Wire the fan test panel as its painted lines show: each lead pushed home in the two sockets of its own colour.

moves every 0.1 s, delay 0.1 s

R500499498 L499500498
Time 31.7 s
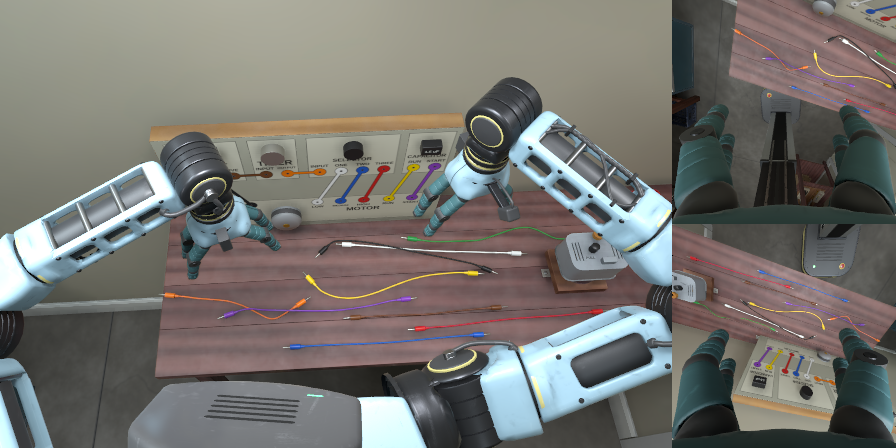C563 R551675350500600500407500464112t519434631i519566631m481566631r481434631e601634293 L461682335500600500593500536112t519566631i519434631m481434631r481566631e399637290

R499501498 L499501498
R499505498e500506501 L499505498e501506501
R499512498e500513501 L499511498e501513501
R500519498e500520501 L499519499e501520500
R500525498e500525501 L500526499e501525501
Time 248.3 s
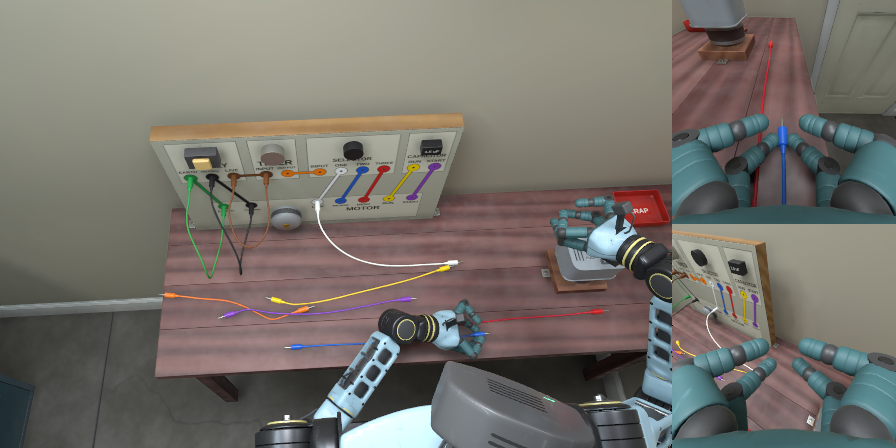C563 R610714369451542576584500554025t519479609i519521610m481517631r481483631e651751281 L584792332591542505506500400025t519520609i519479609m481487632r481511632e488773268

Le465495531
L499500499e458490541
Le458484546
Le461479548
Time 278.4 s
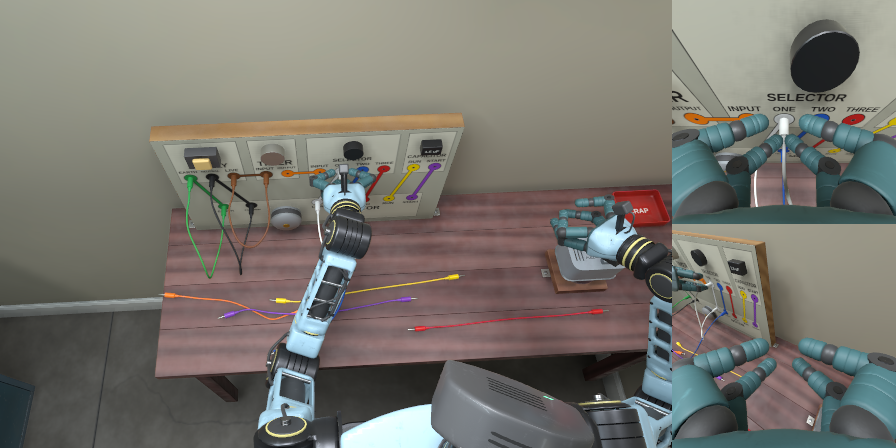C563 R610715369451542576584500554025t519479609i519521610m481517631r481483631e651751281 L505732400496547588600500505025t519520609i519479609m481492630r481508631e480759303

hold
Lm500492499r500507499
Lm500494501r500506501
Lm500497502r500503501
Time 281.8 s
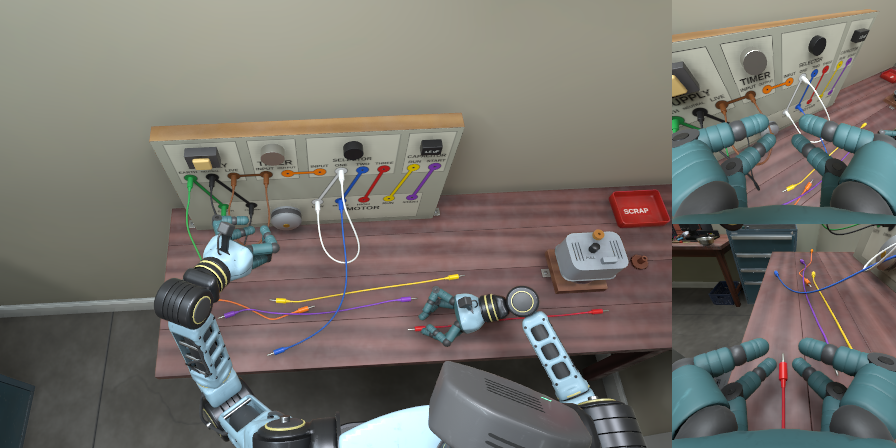C563 R551786336410542492491500600025t519479609i519521610m481517631r481483631e630768270 L465714360541542581589500455025t519520609i519479609m481483631r481517631e451760286

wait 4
L502500499
hold
hold
hold
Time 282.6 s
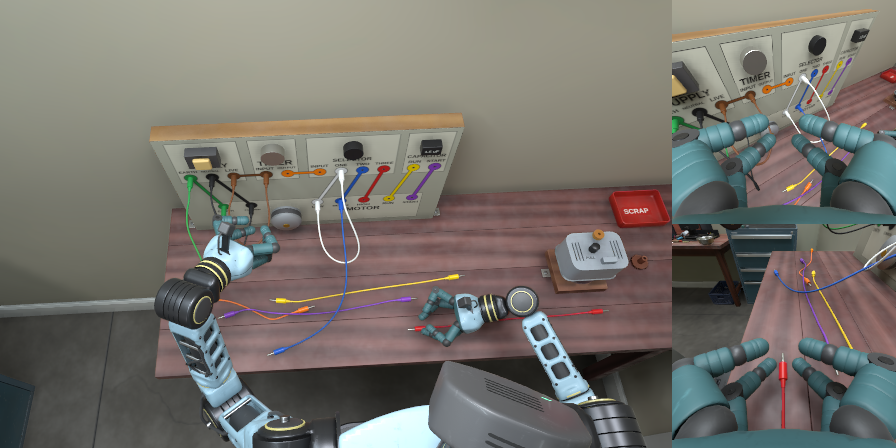C563 R551786336410542492491500600025t519479609i519521610m481517631r481483631e630768270 L465714360541542581589500455025t519520609i519479609m481483631r481517631e451760286

hold
R500506498500499500500
R499512498
R499515498
R500515499
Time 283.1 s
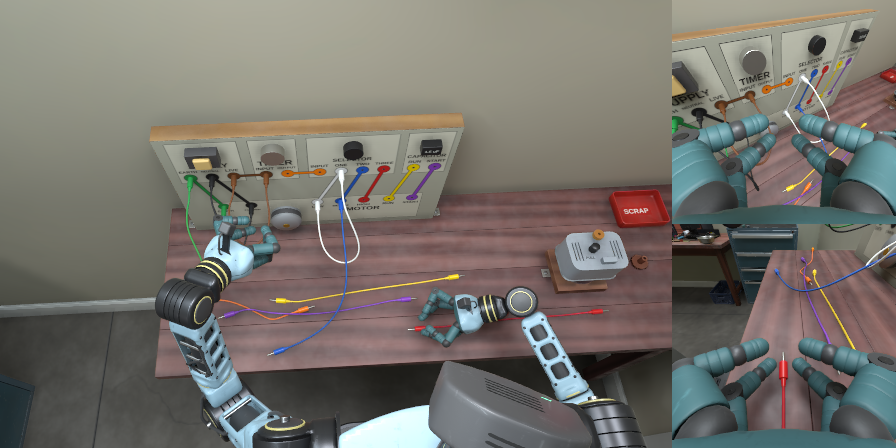C563 R551788336410542491490500600025t519479609i519521610m481517631r481483631e629768270 L466714360541542581589500455025t519520609i519479609m481483631r481517631e451760286

R500512499
R500508499
R500505499
hold
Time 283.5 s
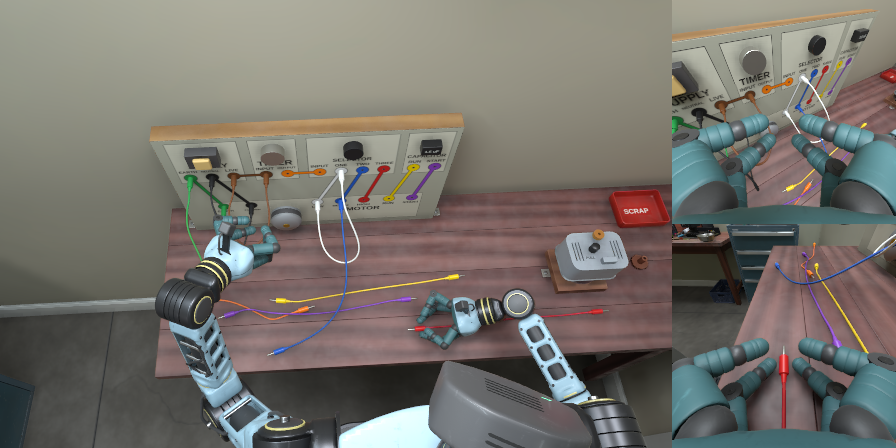C563 R551792336410542491490500600025t519479609i519521610m481517631r481483631e629768269 L466714360541542581589500455025t519520609i519479609m481483631r481517631e451760286

hold
hold
hold
Rm500492500r500507500
hold
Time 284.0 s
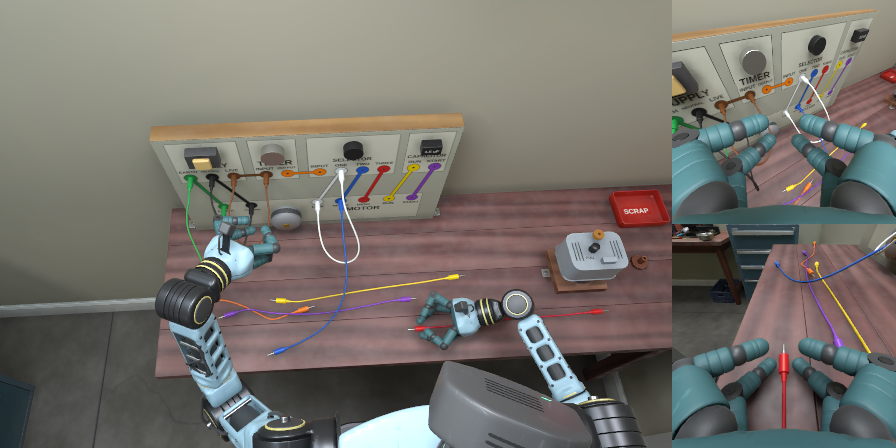C563 R551792336410542491490500600025t519479609i519521610m481517631r481484631e629768269 L466714360541542581589500455025t519520609i519479609m481483631r481517631e451760286

hold
Rm500495500r500505500
Rm500493499r500507499
Rm500491498r500510498
Rm500489496r500512496
Rm500487495r500514495
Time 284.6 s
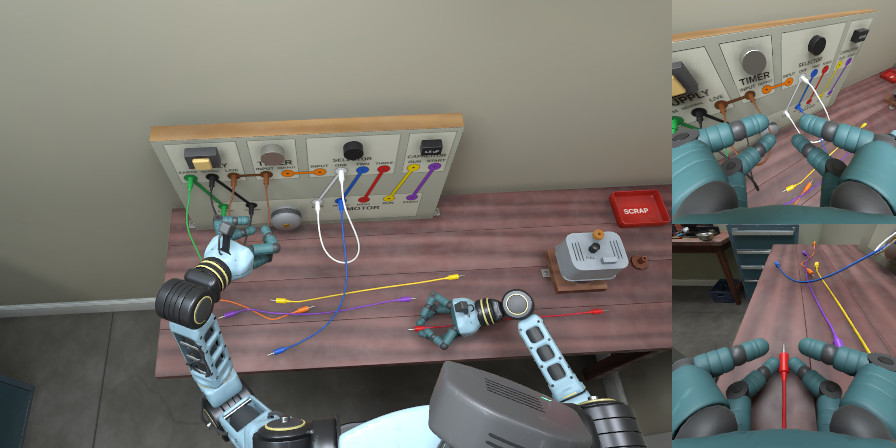C563 R551792336410542491490500600025t519479609i519521610m481511632r481489633e629768269 L466714360541542581589500455025t519520609i519479609m481483631r481517631e451760286

Rm500487494r500514494
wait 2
Re506498503
Re520490510
Re533482517
Re539475523
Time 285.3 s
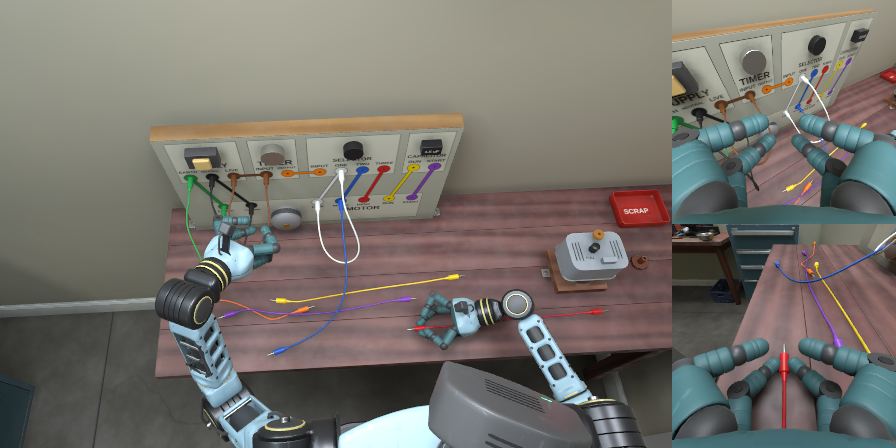C563 R551792336410542491490500600025t519479609i519521610m481512632r481489632e633766272 L465714360541542581589500455025t519520609i519479609m481483631r481517631e451760286

Re539471526
R502497499e535470525
R503485500500504500500e530473516
R504471504500508500500e526476507
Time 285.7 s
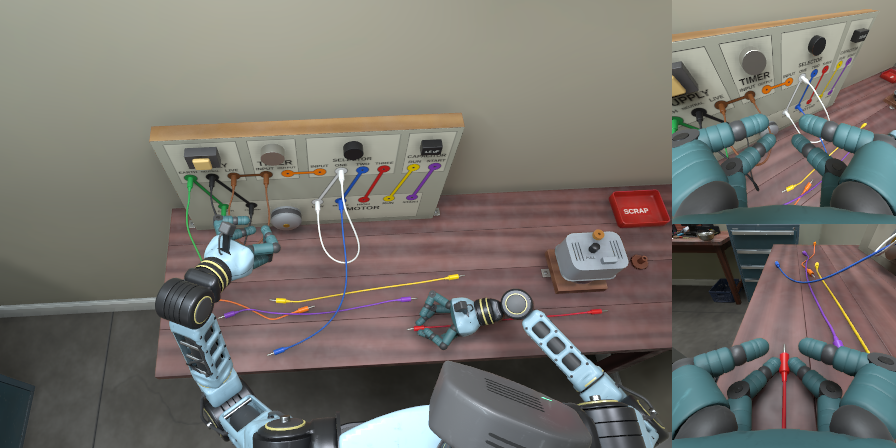C563 R551792336410543491490500600025t519479609i519521610m481512632r481489632e645757279 L466714360541542581589500455025t519520609i519479609m481483631r481517631e451760286

R507463514500514500500
R509462524500519501500
R512465535500522501500
R514469542500524501500
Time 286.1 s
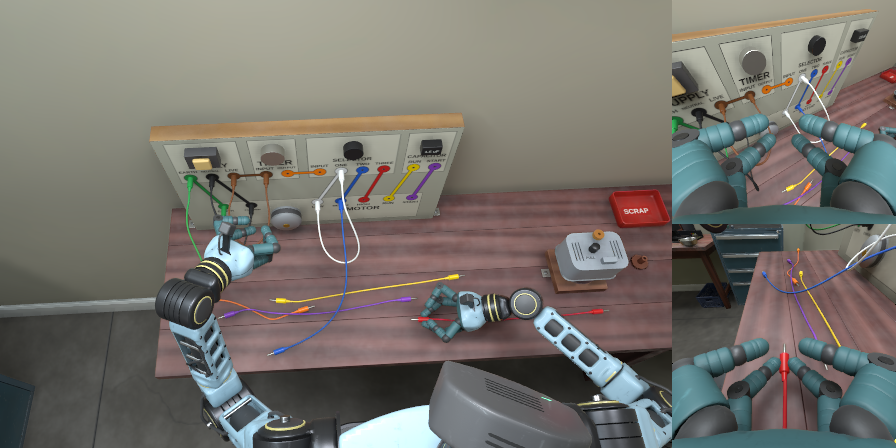C563 R553782340410543503503500600025t519479609i519521610m481512632r481489632e650752279 L466714360541542581589500455025t519520609i519479609m481483631r481517631e451761286

R515472546500524500500
R515475548500525500500
R513476549500525500500
R512478550500525500500
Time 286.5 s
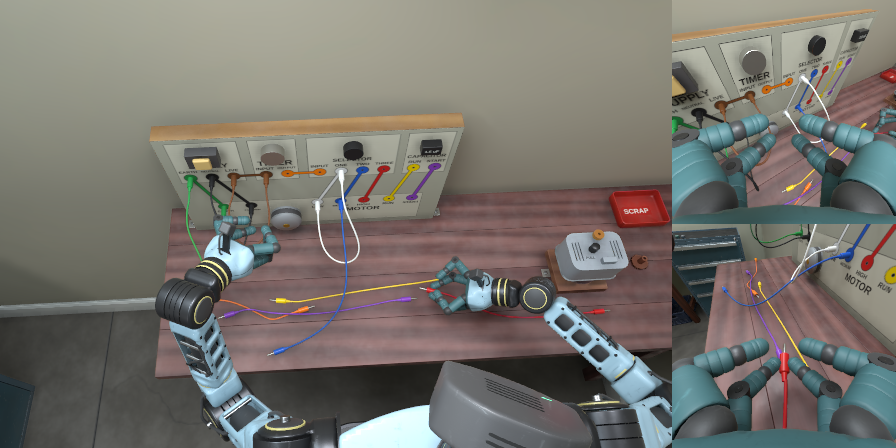C563 R557773355414543526529500596025t519479609i519521610m481512632r481489632e653748281 L466714360541542581589500455025t519520609i519479609m481483631r481517631e451760286

R508480549501525500500
R505482547501525500500
R499485543500525499500
R495486540500525499500
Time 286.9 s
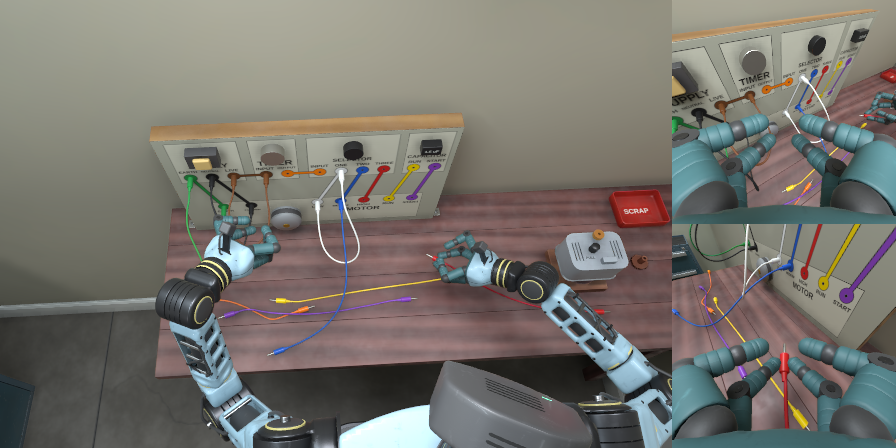C563 R561767371424543548553500585025t519479609i519521610m481512632r481489632e651749286 L466714360541542581589500455025t519520609i519479609m481483631r481517631e451760286

R489488536500525499500
R483490532500526499500
R477492528500526499500
R471494524500526499500
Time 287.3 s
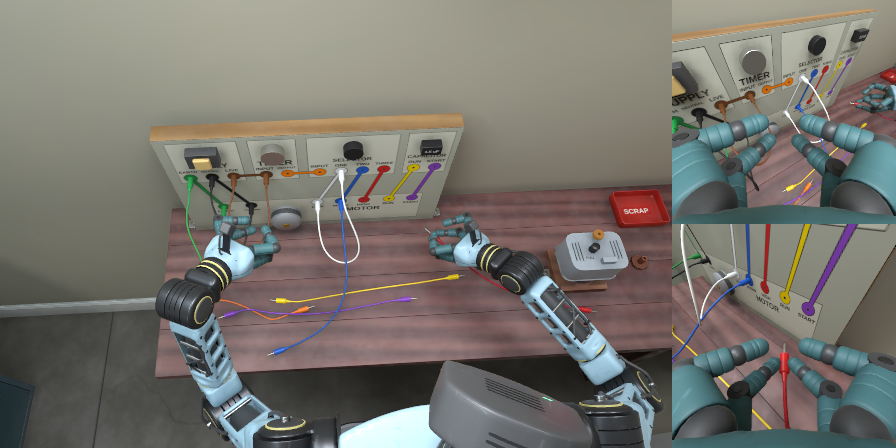C563 R558763384439544566573500568025t519479609i519521610m481512632r481489632e639758291 L466714360541543581589500455025t519520609i519479609m481483631r481517631e451760286

R464496519500526500500
R458498514499526500500
R452499509499526500500
R447501506500526499500e418504506
